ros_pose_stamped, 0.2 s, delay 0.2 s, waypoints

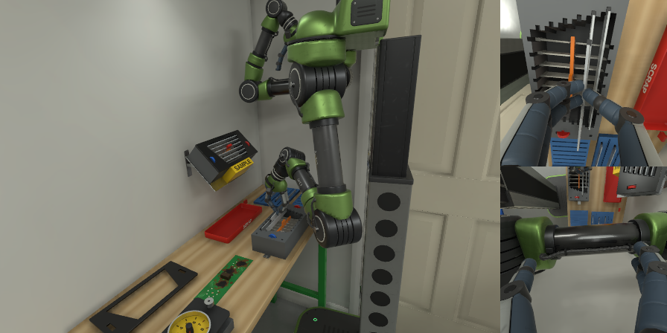R 252 -228 1514, 0 0 -100, 100 0 0, 126, tips 0 -75 146, 12 74 147, -12 74 147. L 270 36 963, 0 -2 -100, 99 -12 0, 0, tips 0 7 144, 12 -7 146, -12 -7 147. Base. Camera -54 969 1471, 40 -86 -31, -92 -40 -7
right_pose: {position: {x: 0.2525, y: -0.2282, z: 1.5137}, orientation: {x: -0.707, y: -0.707, z: 0.001, w: 0.001}}
right_gripper: {position: 0.1261}
right_thumb: {thumb_x: 0.0000, thumb_y: -0.0749, thumb_z: 0.1456}
right_index: {index_x: 0.0115, index_y: 0.0736, index_z: 0.1467}
right_middle: {middle_x: -0.0115, middle_y: 0.0736, middle_z: 0.1467}
left_pose: {position: {x: 0.2704, y: 0.0362, z: 0.9625}, orientation: {x: 0.748, y: 0.664, z: -0.006, w: 0.005}}
left_gripper: {position: 0.0000}
left_thumb: {thumb_x: 0.0000, thumb_y: 0.0074, thumb_z: 0.1443}
left_index: {index_x: 0.0115, index_y: -0.0073, index_z: 0.1464}
left_middle: {middle_x: -0.0115, middle_y: -0.0071, middle_z: 0.1466}
base: {forward: 0.0000, left: 0.0000, turn_left: 0.000}

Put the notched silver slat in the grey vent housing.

right_pose: {position: {x: 0.2527, y: -0.2290, z: 1.5135}, orientation: {x: -0.707, y: -0.707, z: 0.000, w: 0.000}}
left_pose: {position: {x: 0.2595, y: 0.0651, z: 0.9533}, orientation: {x: 0.748, y: 0.664, z: -0.005, w: 0.002}}
left_thumb: {thumb_x: 0.0000, thumb_y: -0.0057, thumb_z: 0.1382}
left_index: {index_x: 0.0115, index_y: 0.0046, index_z: 0.1413}
left_middle: {middle_x: -0.0115, middle_y: 0.0056, middle_z: 0.1410}
base: {forward: -0.0003, left: 0.0001, turn_left: 0.000}
